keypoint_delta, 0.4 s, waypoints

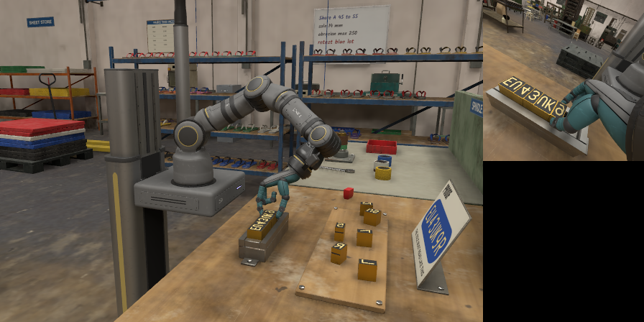R 67 324 863, -15 91 -38, -94 -1 35, 16, tips 12 19 104, 12 57 105, 6 38 53. Base. Camera 385, 0 22 97, 100 0 0

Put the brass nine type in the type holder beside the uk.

R500492500505499499496499502t501499500i500503500m500500500
